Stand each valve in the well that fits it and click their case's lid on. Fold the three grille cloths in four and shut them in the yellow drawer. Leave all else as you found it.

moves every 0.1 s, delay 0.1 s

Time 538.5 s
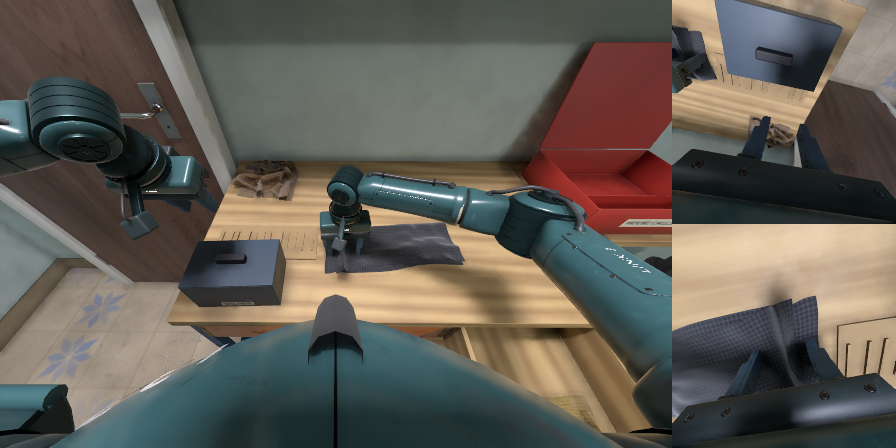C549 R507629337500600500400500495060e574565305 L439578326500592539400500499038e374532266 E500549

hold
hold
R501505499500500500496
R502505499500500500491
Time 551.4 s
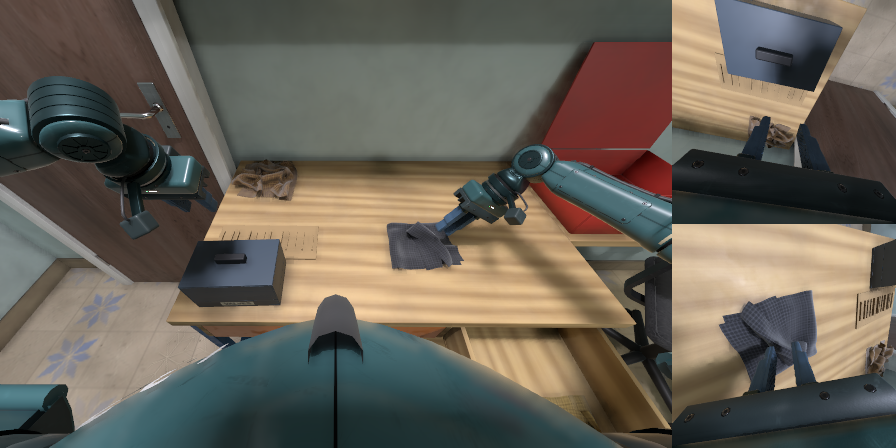C549 R567611342451587496413451494022e621558275 L439578326500592539400500499038e374532266 E500549

R498491501501500485500
R498493500501500488500
R499496500501500493500
hold
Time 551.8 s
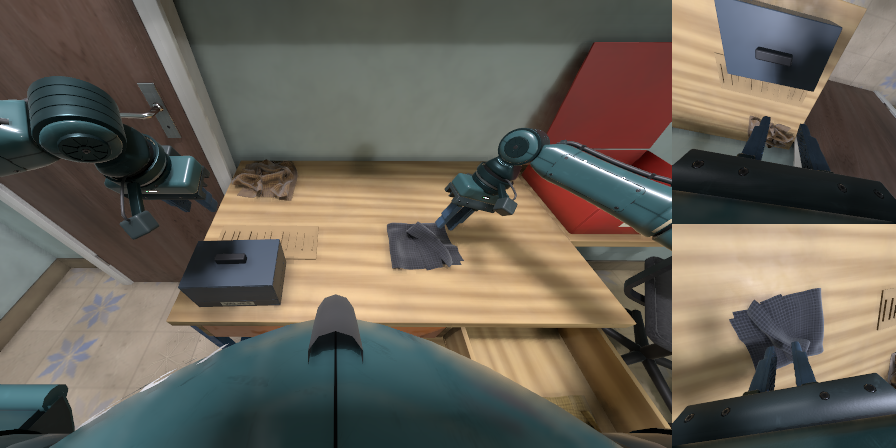C549 R566608342470595498405470493022e620555278 L439578326500592539400500499038e374532266 E500549

R500500500
hold
hold
R497501500500498499500
R493502500501496497495
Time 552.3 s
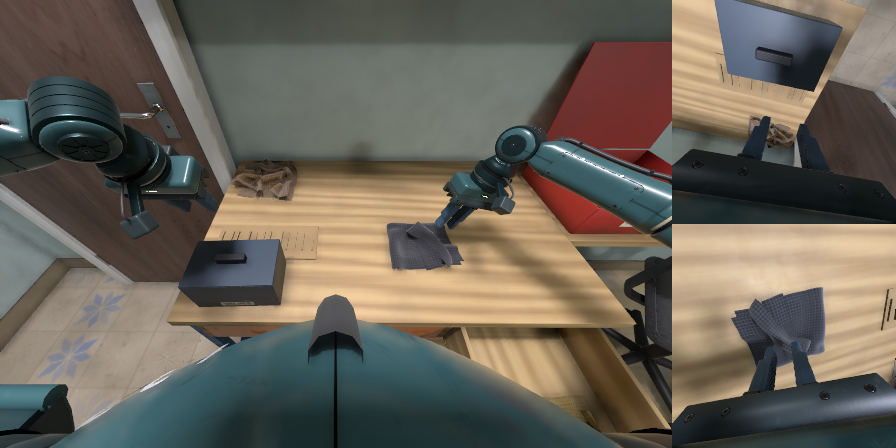C549 R566608342471596498405471492022e620555279 L439578326500592539400500499038e374532266 E500549

R487504500502493494500
R484505500503491492495
R482505499503491492500
R481506499503491492497e488499514
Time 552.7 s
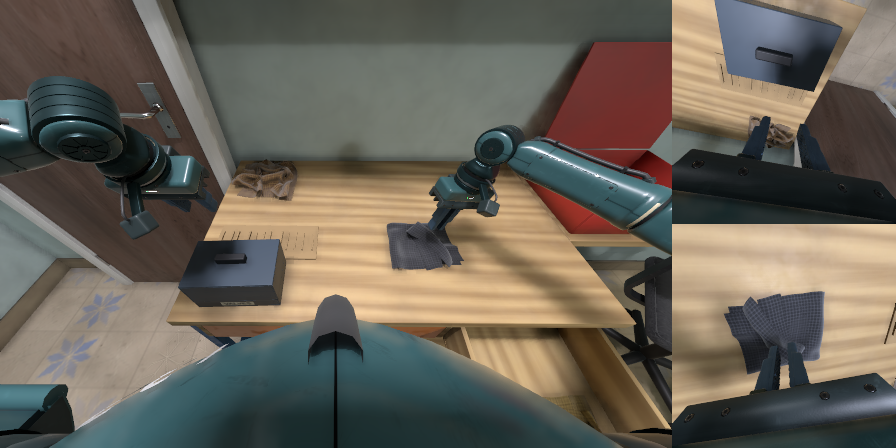C549 R560610342481598498404481480012e616556283 L439578326500592539400500499038e374532266 E500549

R481506500503490492500
R482507501502490492500
R483510500501490492500
R484511500501490493500
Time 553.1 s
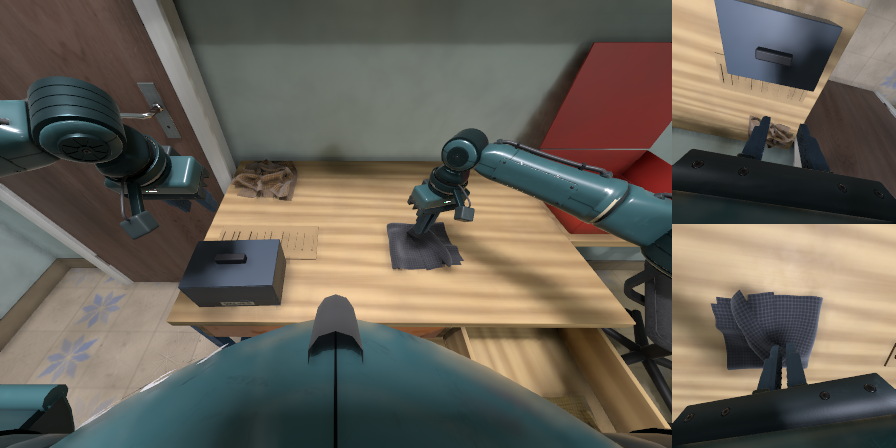C549 R552613342494600499407494465008e609557290 L439578326500592539400500499038e374532266 E500549

R486513500501492495500
R490514500501494496503
R494513500500496498503
R498510500500499499496
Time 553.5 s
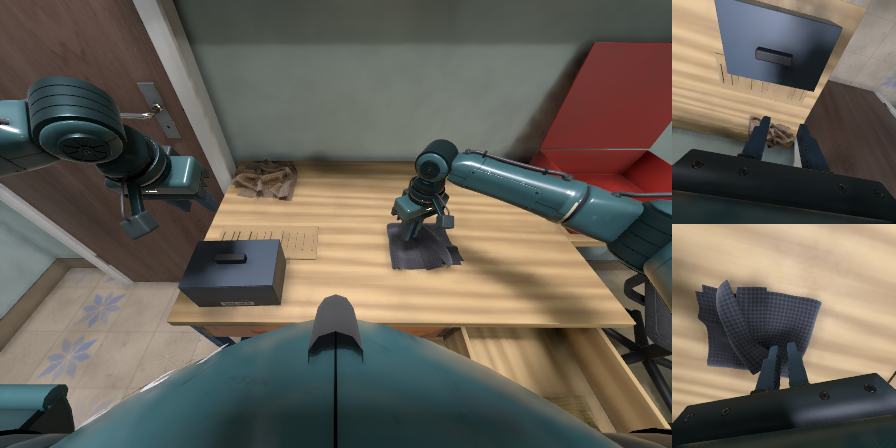C549 R547619342500600500410500456011e604559293 L439578326500592539400500499038e374532266 E500549

R500505499500500500500
hold
R500500500
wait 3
R500503500
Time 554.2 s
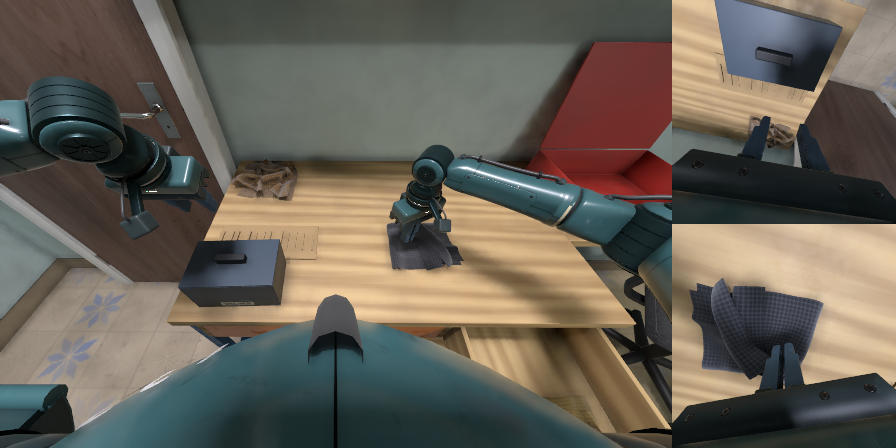C549 R547620342500600500410500456004e604560293 L439578326500592539400500499038e374532266 E500549

R500506500
R500509500
R500509500
R501509500
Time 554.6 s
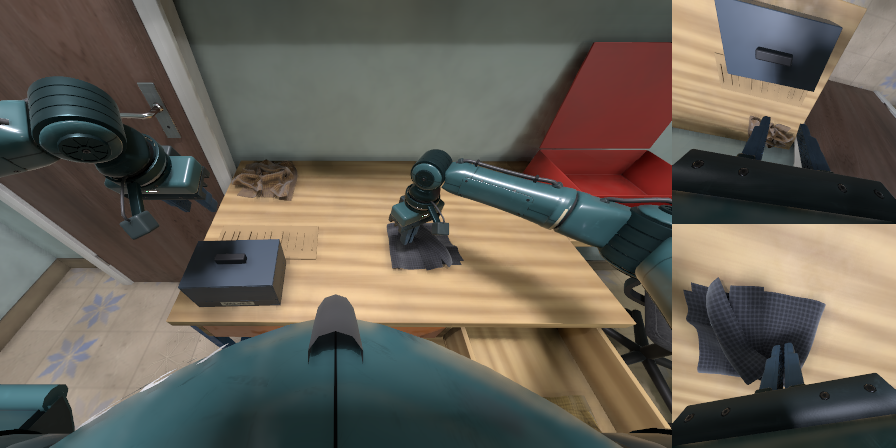C549 R547624342500600500410500456004e603561293 L439578326500592539400500499038e374532266 E500549

R501509500
R500509499
R500508499
R500505500
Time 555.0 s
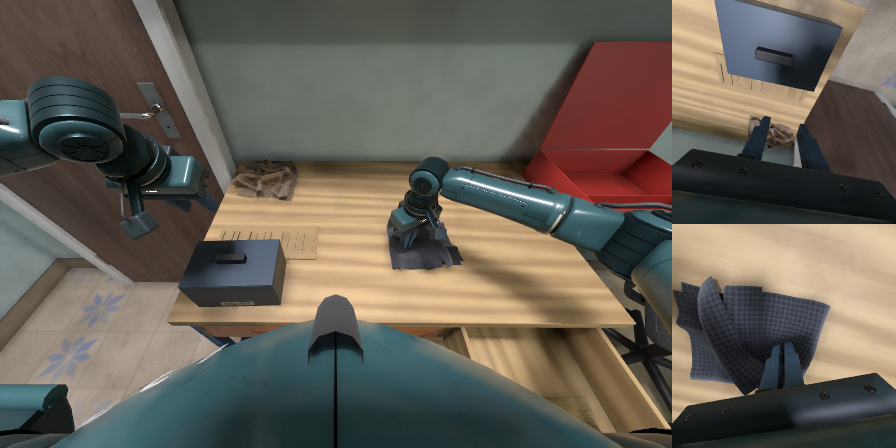C549 R547627341500600500410500456004e603563292 L439578326500592539400500499038e374532266 E500549

hold
hold
hold
R502500501500500500506
R503500502500500500513
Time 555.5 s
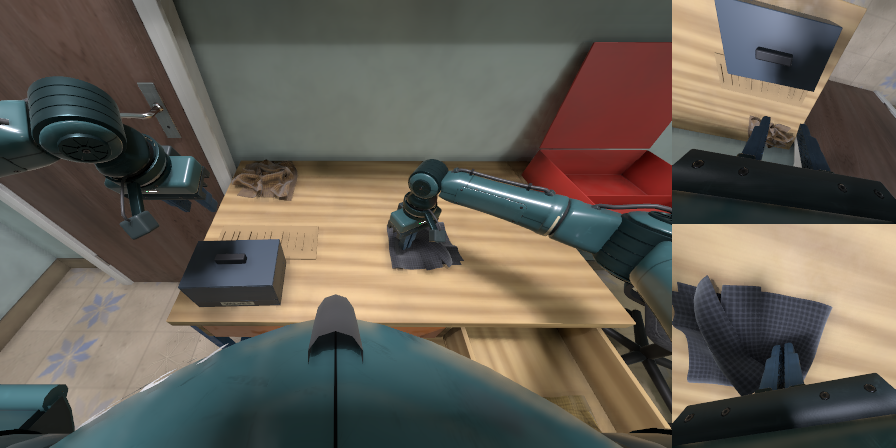C549 R547628341500600500410500456006e603563292 L439578326500592539400500499038e374532266 E500549

R504499502
R504499502500500500510
R504500502
R503500502500500500506
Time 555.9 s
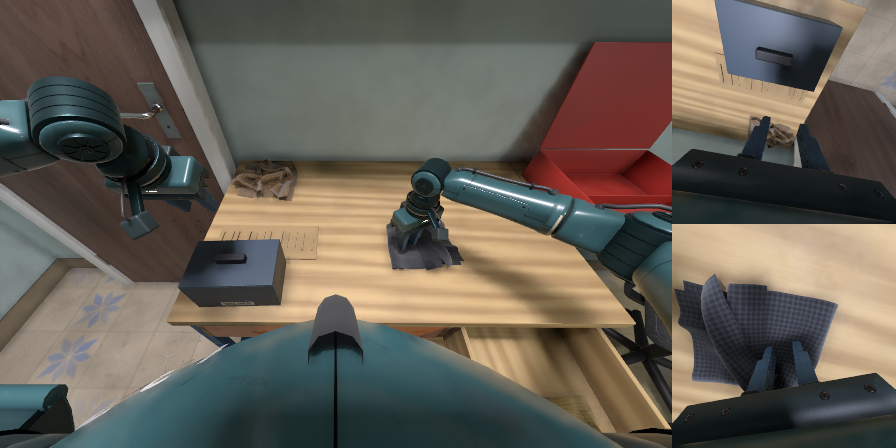C549 R549628342500600500410500456025e603563292 L439578326500592539400500499038e374532266 E500549

R503500501
R504500501500500500507
R504500502
R503500502500500500507
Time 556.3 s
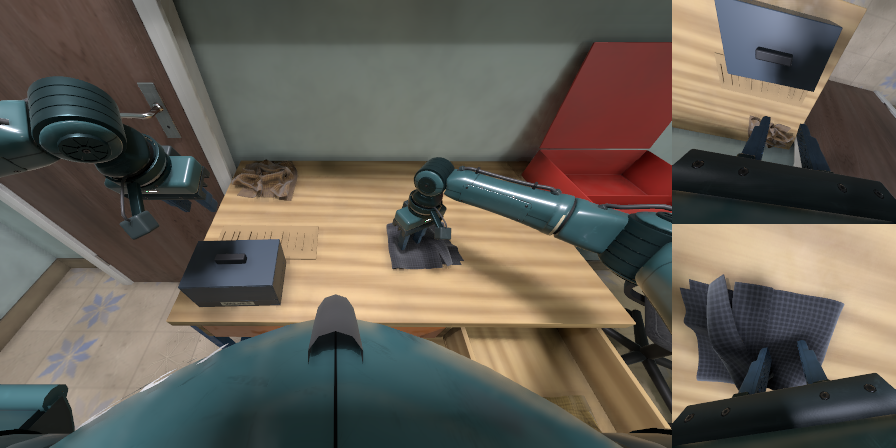C549 R551628343500600500410500456038e604562292 L439578326500592539400500499038e374532266 E500549

R503500502
R503500502500500500507
R503500502
R504500501500500500507
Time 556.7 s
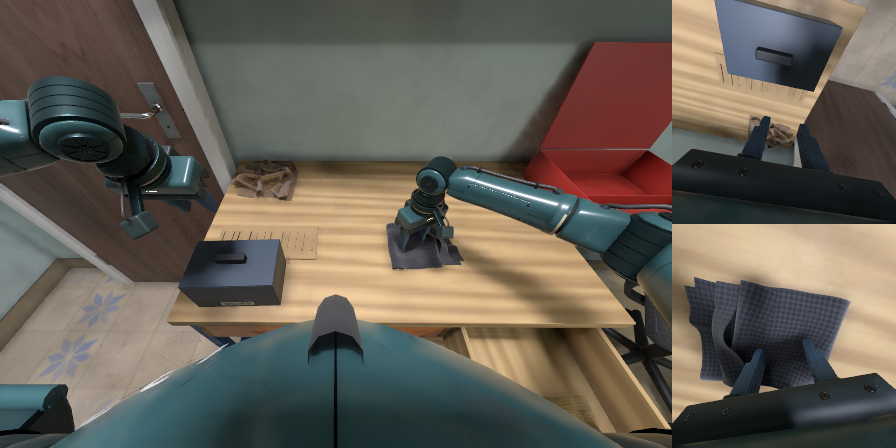C549 R552628344500600500410500456052e604562292 L439578326500592539400500499038e374532266 E500549

R504500501
R503500502500500500506
R503500502
R504500502500500500507
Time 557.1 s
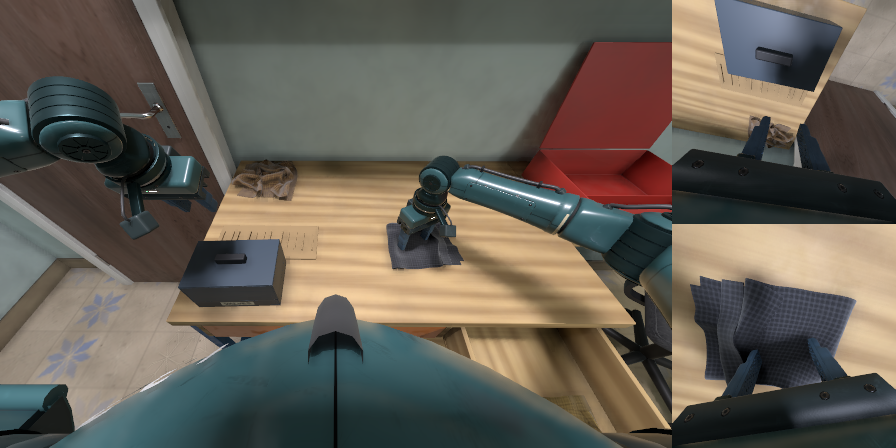C549 R553628344500600500410500456065e605562291 L439578326500592539400500499038e374532266 E500549

R504500502
R503500502500500500507
R503500502
R504500502500500500507
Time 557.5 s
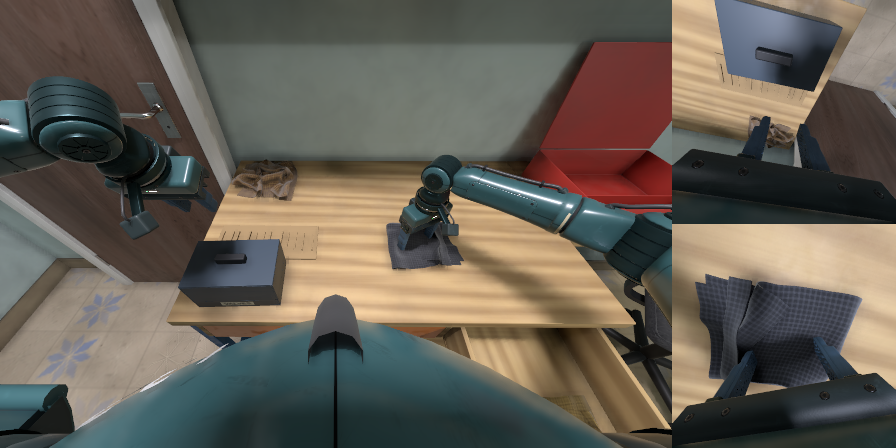C549 R555628345500600500410500456079e605562291 L439578326500592539400500499038e374532266 E500549

R504500501
R504500501500500500507
R503500502
R503500502500500500506
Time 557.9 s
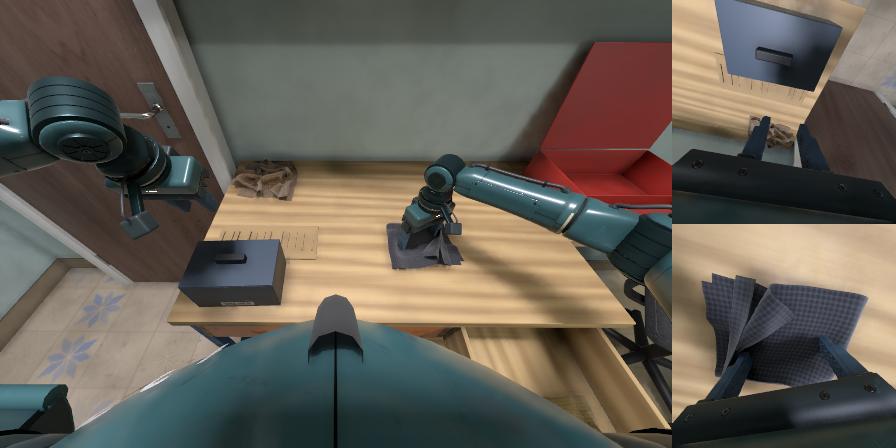C549 R557628346500600500410500456093e606562291 L439578326500592539400500499038e374532266 E500549

R503500502
R503500502
R502500501
hold
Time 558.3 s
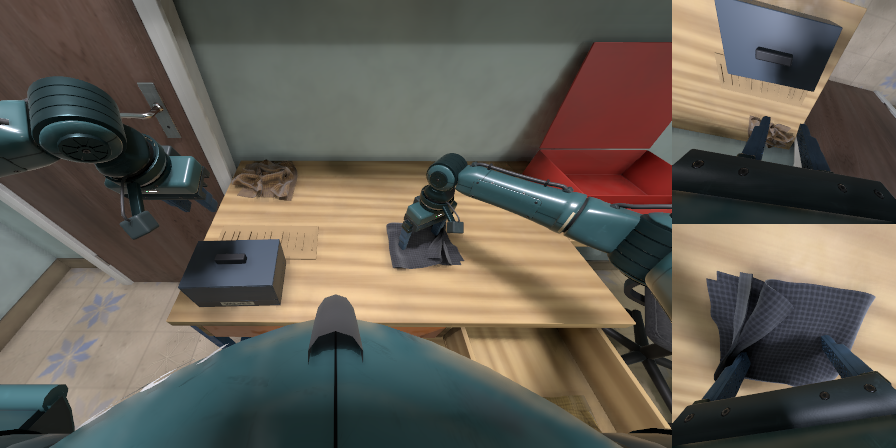C549 R558628347500600500410500456099e606562291 L439578326500592539400500499038e374532266 E500549

hold
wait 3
R503500501500500500505
R506499502500500500510e503495500
R510497503
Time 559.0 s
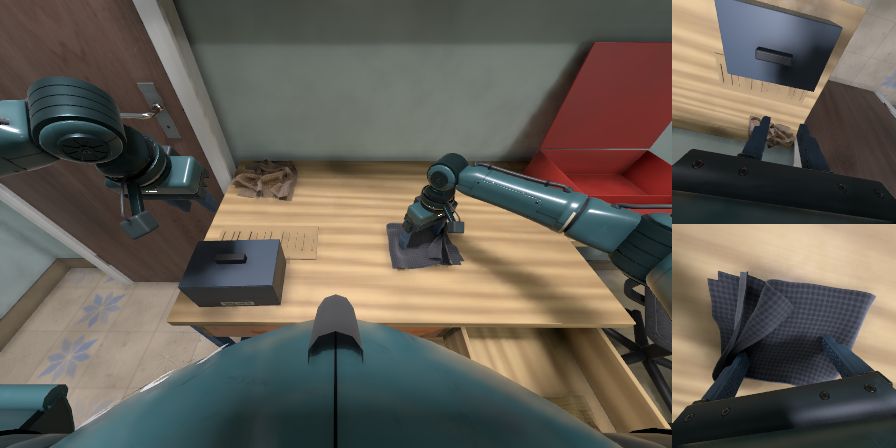C549 R559628347500600500410500456109e607561290 L439578326500592539400500499038e374532266 E500549

R512494504500500500495
R510491503
R506488501500500500488
R501485499
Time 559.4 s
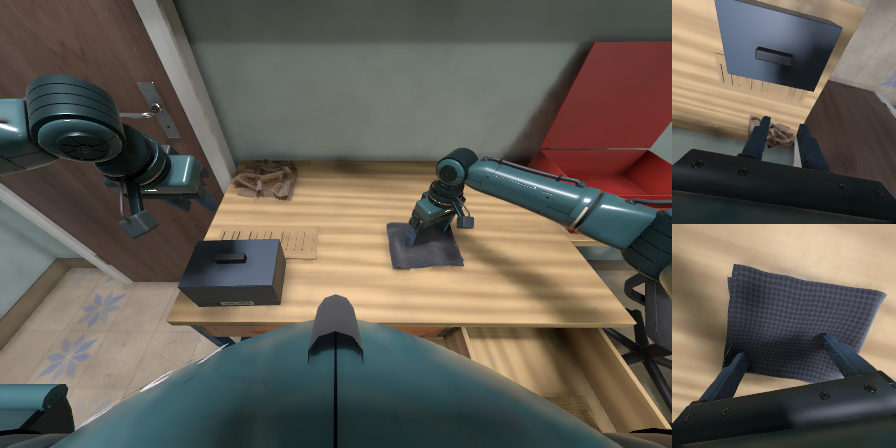C549 R563624348500600500410500456100e609558290 L439578326500592539400500499038e374532266 E500549

R498484497500500500487
R497484496
R496485496500501500485
R494489494500503500500
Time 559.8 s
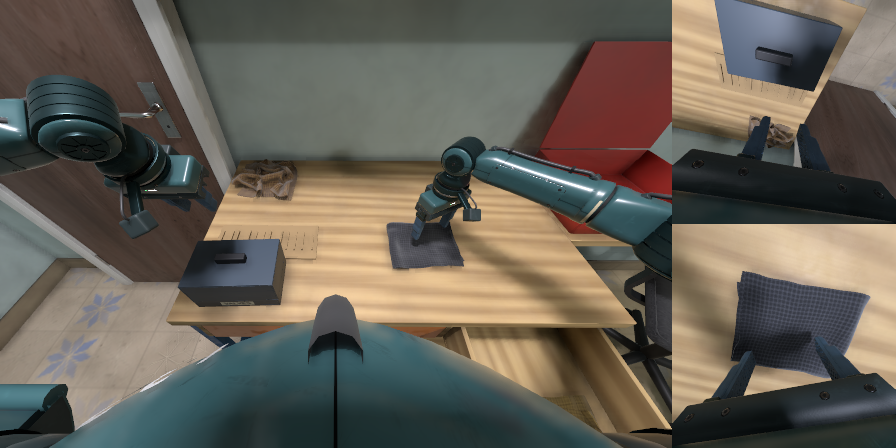C549 R562617347500600500410500456079e610556289 L439578326500592539400500499038e374532266 E500549

R492493491500506500480
R491496489500508500500
R490498489500509500479
R490498489500510500500
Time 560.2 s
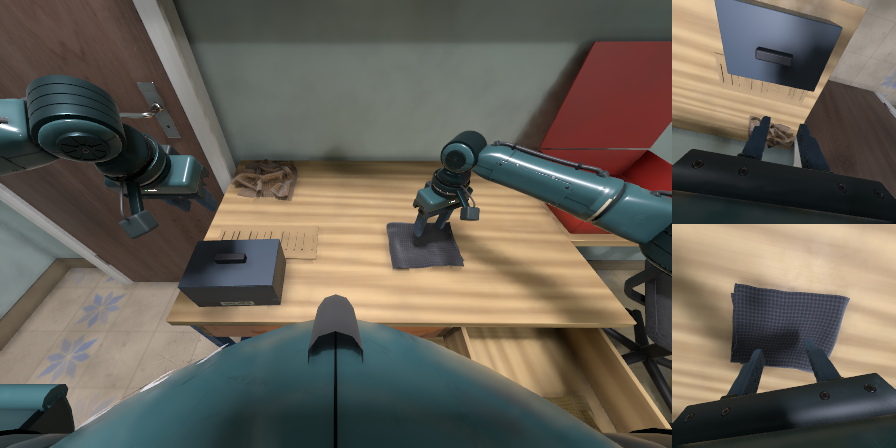C549 R559615343500600500406500465050e610556289 L439578326500592539400500499038e374532266 E500549

R490499488500510500479
R491501489499509500500
R492503490499508500479
R494507492500507500500
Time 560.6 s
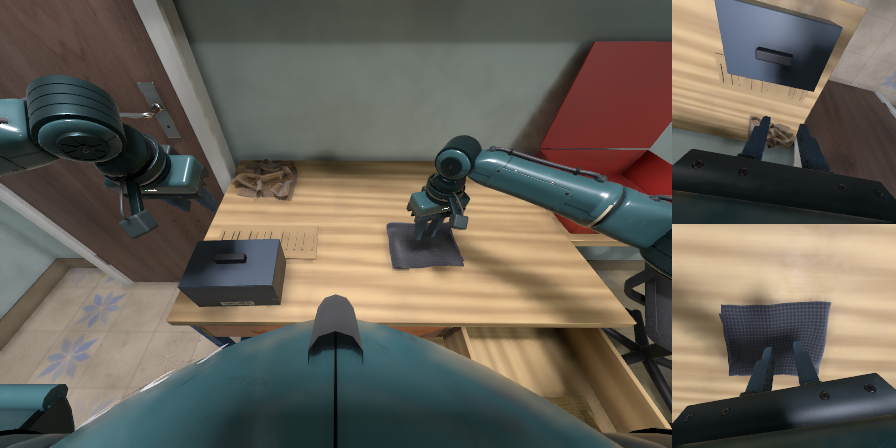C549 R555614338500600500402500478020e610557289 L439578326500592539400500499038e374532266 E500549

R495511494500506500491
R497510497500505500500
R498506498500503500500
R499503499
